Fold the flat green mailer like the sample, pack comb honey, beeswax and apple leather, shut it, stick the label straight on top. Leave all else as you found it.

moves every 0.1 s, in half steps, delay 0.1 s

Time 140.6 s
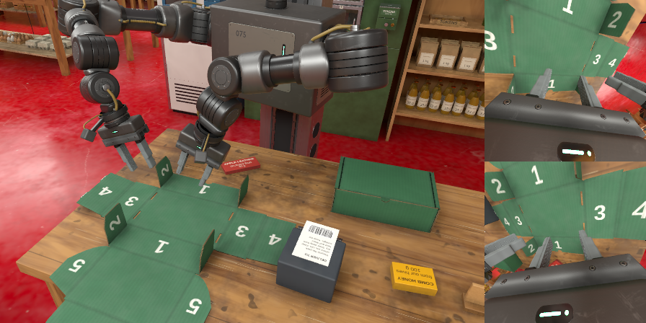C533 R440634446535593489412537529052e393557511 L471635436465593512412463529052e551551407

R433490522504500516540 L569490479494500485540
R418498527506500521531 L584496474492500480540
R418510527508500525531 L582510474492500475540e519470505
R422516526509500529500 L578518474491500471500e505476507
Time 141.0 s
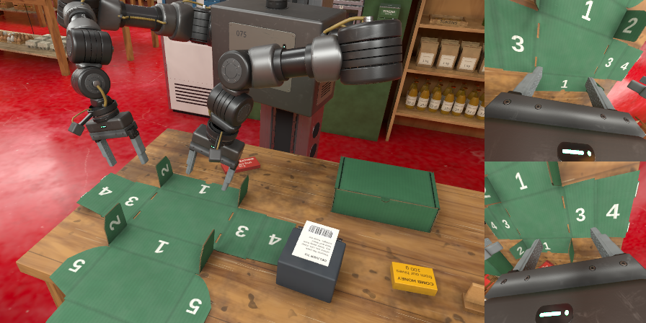C533 R428634450525596492408526530100e392553514 L483634433475596508408474530091e555547407

R424512525509500529500 L576512475491500471500e501476508
R450482537508500525500 L558480484492500475500
R481452546507504517480e505446524 L527448498495500483500
R514452552504534511500e503446529 L476452522496500489500
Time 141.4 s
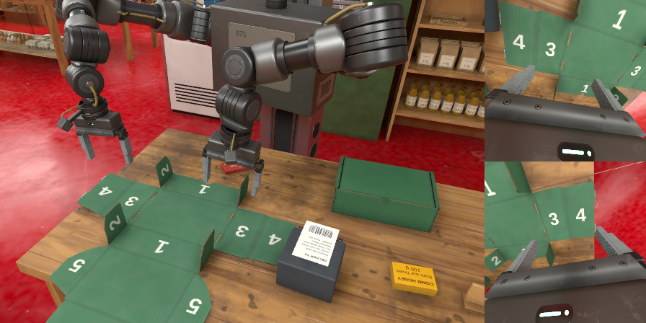C533 R416633456508600497405508531109e393549515 L496633428492600503405492531110e556542409

R532476554504568505500e501462525 L430478540
R539498551504586500500e496484519 L403504549499500496500
R540506547504590499500e494498513 L398520546499500496500
R541512544504590500500e492508507 L405534543499500496500
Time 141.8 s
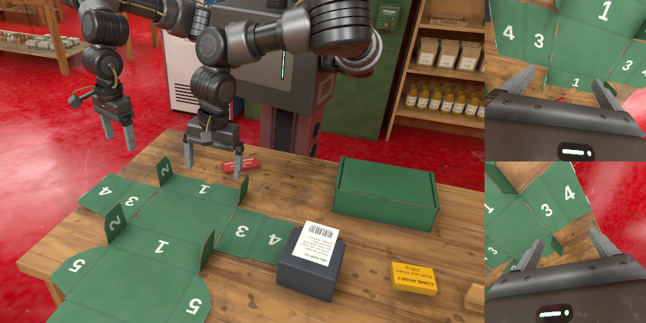C533 R422629467503600498429504570089e393541520 L483629436497600501405497531110e543537416

R545518545504590500500e494514500 L413546542
R544528541503590501500e496520491 L426564537499500498500
R540538536503590501500e498524484 L436580529
R532548528504590500500e501532476 L450594521499500498500
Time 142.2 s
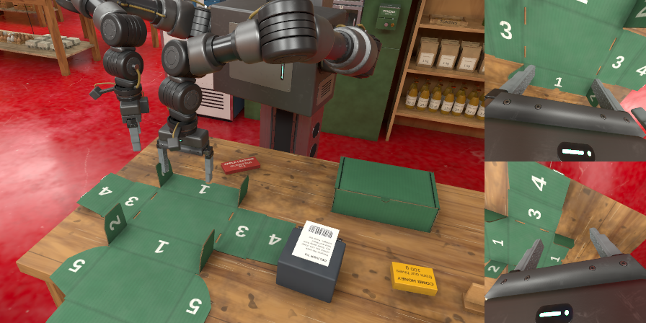C533 R430633476501600498483502599089e392543520 L466640444499600501405499531110e522544425

R528552521504586500500e502536473 L465598514
R520544514502556499500e503532480 L483576507
R514532508 L494546502
R508518503500504500500 L500518500498500501500
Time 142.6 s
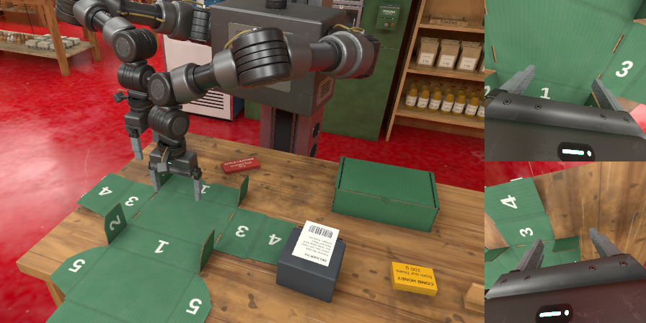C533 R435642479500600500531500595089e392549516 L460657447500600501405500531110e512557429

hold
L500500500
hold
hold
R479488502500500500495 L500522500
